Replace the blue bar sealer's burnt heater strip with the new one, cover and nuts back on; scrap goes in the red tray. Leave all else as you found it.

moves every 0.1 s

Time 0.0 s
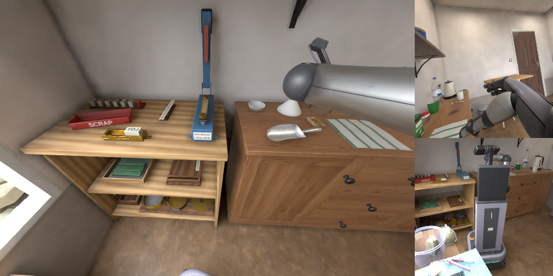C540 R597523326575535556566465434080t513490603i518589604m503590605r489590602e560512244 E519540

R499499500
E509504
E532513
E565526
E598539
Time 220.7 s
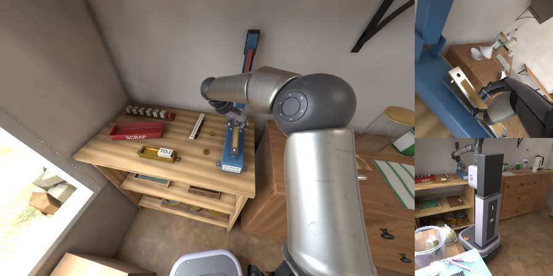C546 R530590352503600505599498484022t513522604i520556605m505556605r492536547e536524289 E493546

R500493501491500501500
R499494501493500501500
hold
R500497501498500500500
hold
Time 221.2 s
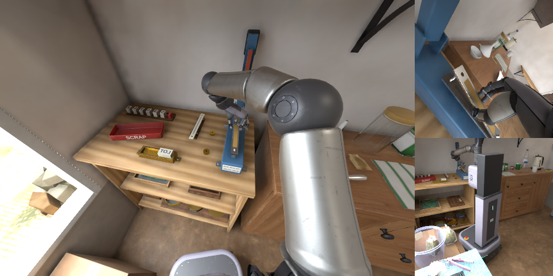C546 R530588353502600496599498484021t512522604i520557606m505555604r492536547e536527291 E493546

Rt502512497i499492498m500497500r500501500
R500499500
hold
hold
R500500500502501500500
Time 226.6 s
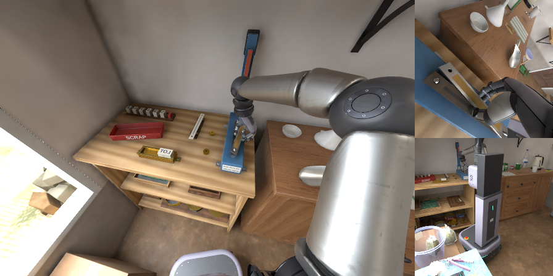C546 R534596348464593509586536464022t513523604i520557605m505557605r492534550e556524285 E493546

Rr500500498
hold
R499499499
R499498499500500498500r500501498
R498497499500500495500
R497496499500500490500
R497494499501500487500
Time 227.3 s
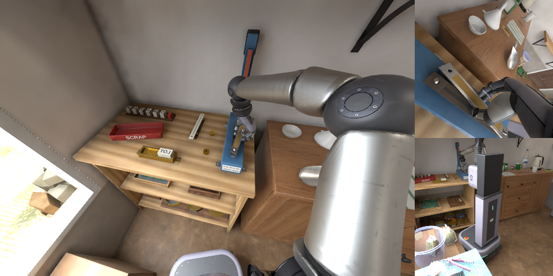C546 R534595348470595509588531464022t513523604i520557605m505557605r492535547e554523286 E493546

R496494499501500484500r500501500
R496493500501500483500e476498502
R496493499501500483500
R496493499501500483500
R496493499502500483500
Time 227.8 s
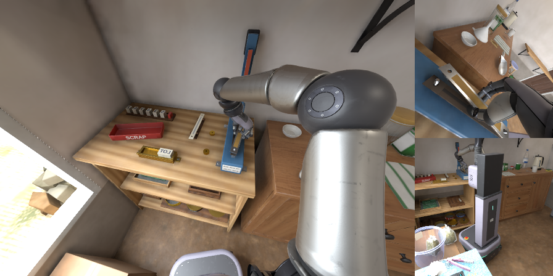C546 R534593348493599510593510464022t513523604i520557605m505557605r492536547e544522286 E493546

R495494499502499484500
R493495500502496488500
R492497501501492492500
R490498501501488495500
R490498502500486498500
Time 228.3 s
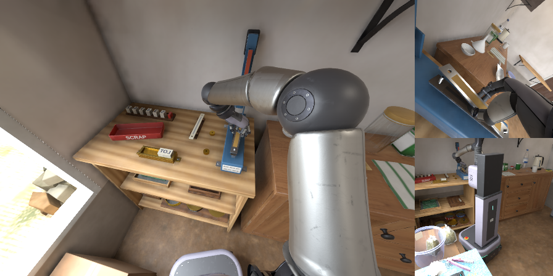C546 R531592348506599512596497473022t513523604i520557605m505557605r492536547e536522286 E493546

R490499501500487499500
R492499501500489500500
R495499500500493500500
R497499500
hold
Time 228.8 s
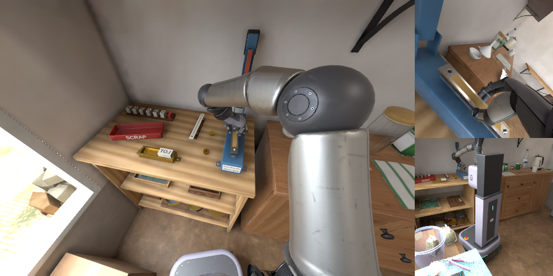C546 R529592349505599513599497484022t513523604i520557605m505557605r492536547e535520285 E493546

hold
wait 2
R500498499
R500497499
R501495499
R501493499e505499499
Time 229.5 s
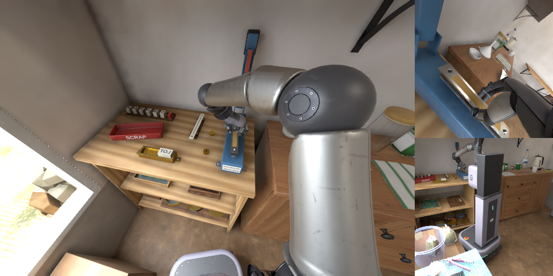C546 R529591349505599513599497485022t513523604i520557605m505557605r492536547e535520285 E493546

R500491499
R500489499
R500490500
R500492500
hold
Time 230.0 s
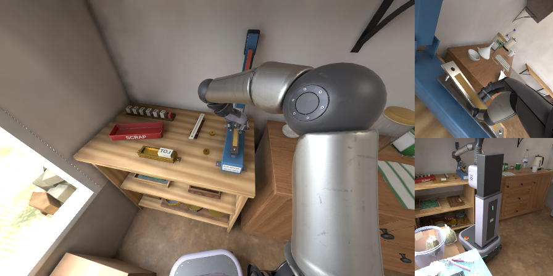C546 R529588349505599513599497485022t512522604i520557605m505557605r492536547e537519284 E493546

hold
hold
R500498501
hold
Ri499494498m501495498
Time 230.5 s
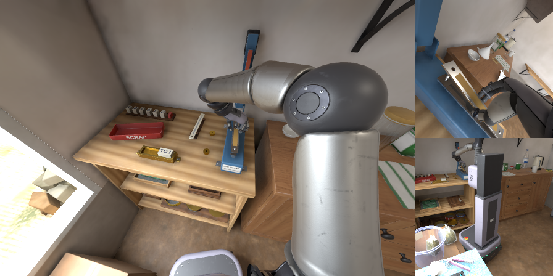C546 R529588349505599513599497485021t512523604i520557605m505556605r492536547e537519284 E493546

R500499500500500500500
R499500500498500500500t501508498i500496499m500497499
R499502499496500500500r499501499
R499503500495500499500t499493503i501503502m500502502r500498508
R499504500494500499500t500494502i501503501
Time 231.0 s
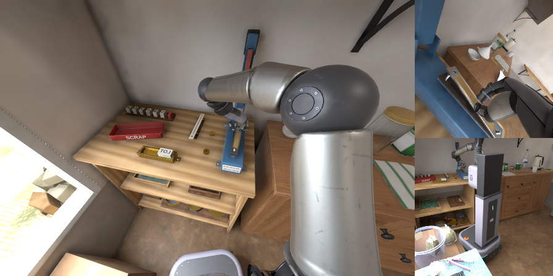C546 R529588349505599509599496485009t513531603i519552605m505552604r492534550e536520285 E493546

R500504501493500499500t500493503i501503501m500503502
R500503501492500500500t500496501i500501500m500501501
hold
hold
hold
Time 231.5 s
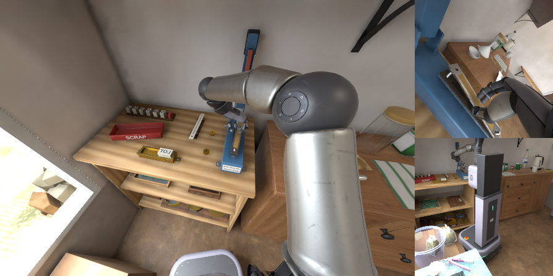C546 R529589349505600501599495485016t513525604i520554605m505554606r492534555e535523287 E493546

hold
R500499499501501501500t500494500i500506500m500506500
R501499498502502503500t500490500i500510500m500510500
R503500497503503505500
R504500496504504507500t500494500
R504500496505505508500t500497500
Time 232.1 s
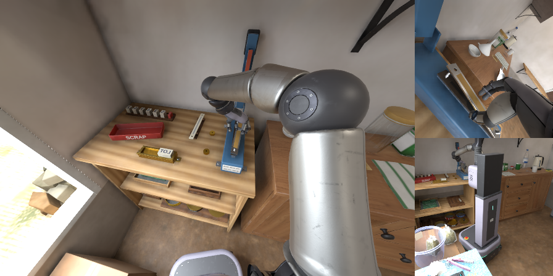C546 R530589349501600503598500482035t513516604i520563605m505563606r492534555e538522287 E493546

R504500495505506508500
R504500496505506508500
R504500496504505508500
R503502497504504506500
R502504498503503505500
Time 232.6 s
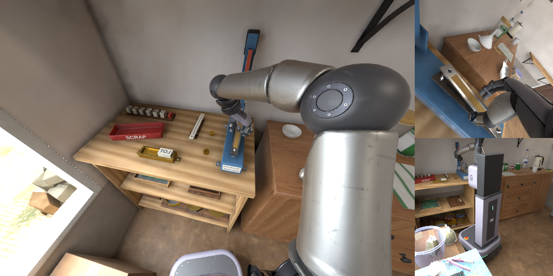C546 R531590347490599510596512475036t513515604i520564605m505564606r492534555e543520284 E493546

R500506499
R499508500
R499508500
R499506500
hold
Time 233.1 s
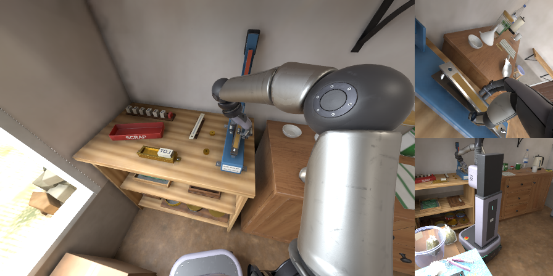C546 R532593348488599512595515474036t513515604i520564605m505564606r492534555e544520284 E493546

hold
R499500499
hold
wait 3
R499500500t500506500i500492500m500494500
Ri500490500
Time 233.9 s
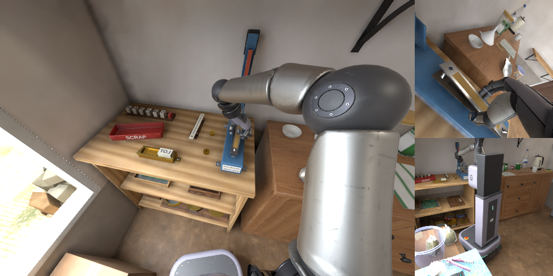C546 R531594348488599512595515474031t513517604i520561605m505561606r492534555e544520285 E493546

Ri500495500
R499499499t500505500i500502500m500494500
Rt500500499i500499500m500499500
Rt500504499i500496500m500498499
Rt501508498i500493499m500496498r500500498
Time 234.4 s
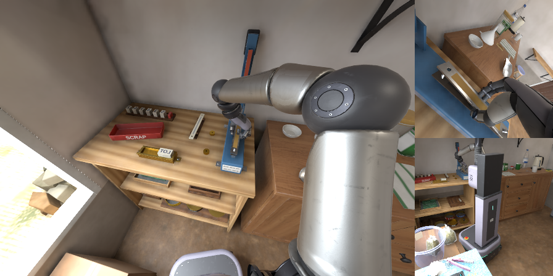C546 R531594348488599512595515474024t513520604i520556606m505557605r492534555e544520285 E493546

Rt501511498m500495498
Rr500500497
Ri499494498m500495498
Rt501510497r500500498
Rr500500498
Ri499494499r500500498
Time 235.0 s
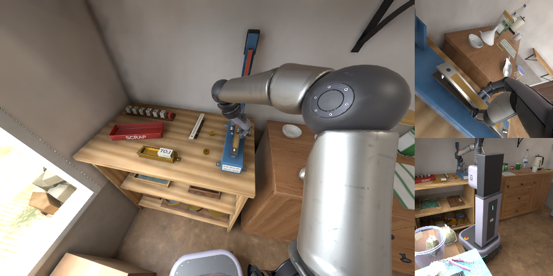C546 R531594348488599512595515474022t513521604i520555605m506556605r492534551e544520285 E493546

hold
Rt501511498r500500498
R499499499500500499500
R498499499499500498500
R497498500499499495500r500501498
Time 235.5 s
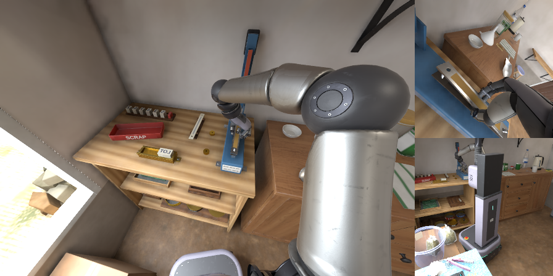C546 R531594348489599512596514474022t513522604i520556605m506556605r492534549e543520285 E493546

R496498500499498494500
R496498500498497492500
R496498499498497492500
R496498499498497492500r500501499e489504504
R496497500498498492500e490504504
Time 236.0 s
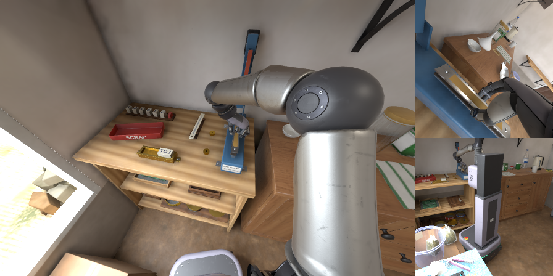C546 R530593348498600509597504477022t513522604i520556606m506556605r492535547e538521286 E493546

R496497500499498493500
R497498500499498495500
hold
hold
hold
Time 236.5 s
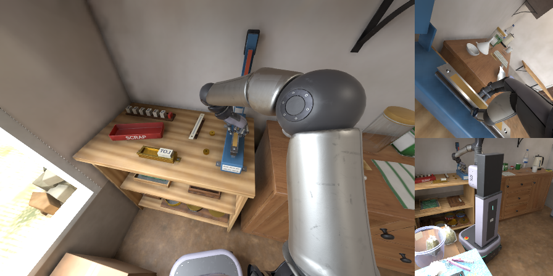C546 R530593348505600507598497479021t513522604i520556606m506556605r492536547e536522287 E493546

R499498499
R499497499
R500493499
R500489499
R500485499
R500484499
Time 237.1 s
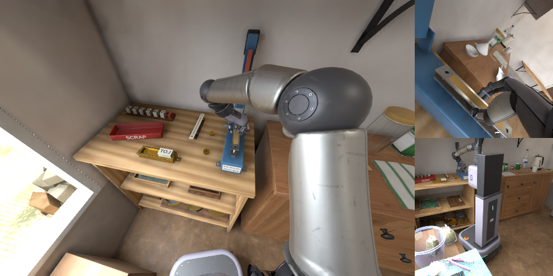C546 R530590348504600507598497479022t513522604i520556606m506556605r492536547e536521286 E493546

R500485499
R499488499
hold
hold
hold
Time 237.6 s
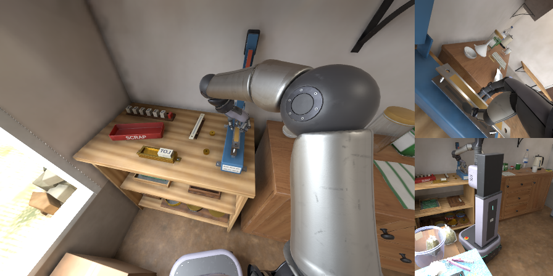C546 R530586348505600507598497479022t513522604i520556606m506556605r492536547e536520285 E493546

hold
R493500501500501500500
R484501504
R469504508500502500500i499493498m499496500r499501500
R456507511500502499500e470523517
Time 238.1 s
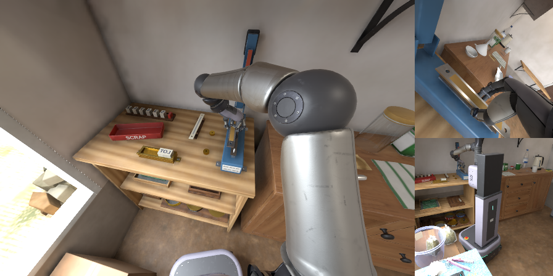C546 R524587350505600507597497478022t513522604i520556606m505556605r491536546e533522286 E493546

R449514512500502500500
R449522512500502500500
R456533511500502500500
R465541508
R475544506
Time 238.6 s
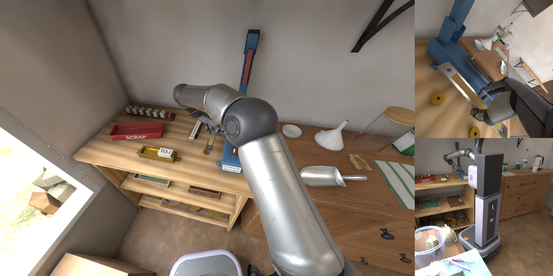C546 R507599354506600507597496475022t513522604i520556606m505556606r491536547e519536294 E493546

R484543503501501500500
R491535501
R495526500
R498516500
R500509499
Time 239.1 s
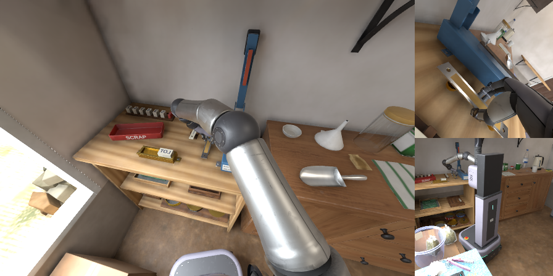C546 R503611355506600507597496474022t513522604i520556606m505556606r491536547e515544297 E493546

hold
R500501499
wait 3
Rt500505499i500496499m500498499
Rt500501500i500499500m500499500
Rt500499500i500502500m500502500
Rt500498500i500503500m500503500
